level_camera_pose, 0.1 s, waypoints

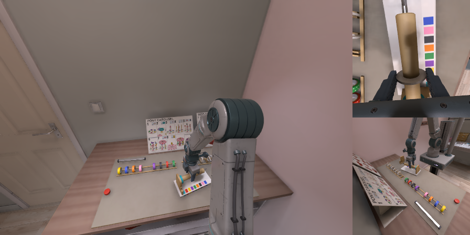R 83 650 437, 0 100 0, 39 0 -92, 50. Base. Camera 739, 0 50 87, 100 0 0
R521662359500600500539500408050 B500500500

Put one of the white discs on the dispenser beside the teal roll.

R509662354500600500539500408047
